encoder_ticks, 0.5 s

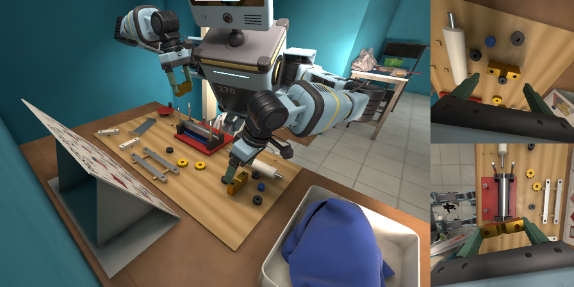R joints 152 37 -88 115 -60 82 -13, 416 -82 224, -1 26 -97, 100 6 0, 80. L joints 128 46 -88 88 -76 86 -59, 577 239 83, -5 -25 -97, 98 -18 0, 94. Torso joints 266. Base. Camera 1002 401 470, -72 -42 -55, -51 86 2
3775,2473,1045,3362,1365,2982,1898,80,3503,2576,1050,3048,1187,3031,1380,94,266,0,0,2048

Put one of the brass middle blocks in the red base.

3745,2503,1027,3442,1286,2941,2086,64,3503,2576,1050,3048,1187,3031,1380,94,266,0,0,2048
